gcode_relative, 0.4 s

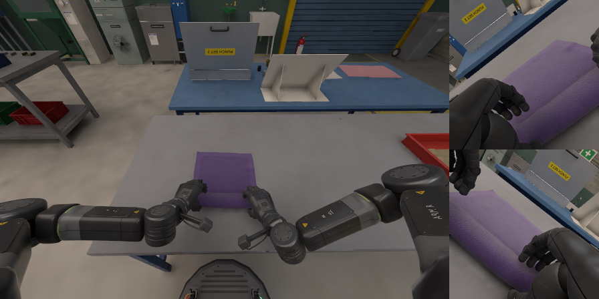R 342 -88 27, 35 16 -92, 91 19 38, 41, tips 15 19 124, 21 75 125, 4 75 125, -12 76 122, -28 78 109. L 350 85 53, 23 -15 -96, -95 19 -25, 44, tips 15 -19 124, 21 -77 125, 4 -79 125, -12 -79 122, -28 -81 109. Base. Head 0 46. Camera 84 0 606, 68 0 -73, 0 -100 0

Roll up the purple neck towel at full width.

T1 G91 G1 X-0.4 Y0.1 Z0.2 A0.0 B0.0 C0.0 S41.6
T2 G91 G1 X-3.1 Y-0.3 Z-18.6 A0.0 B-5.7 C0.0 S36.9
T2 M100 (thumb) -0.3 -2.4 0.1
T2 M100 (index) 0.0 2.4 -0.7
T2 M100 (middle) 0.0 1.1 0.0
T2 M100 (ring) 0.0 2.3 0.0
T2 M100 (little) 0.0 3.0 0.0
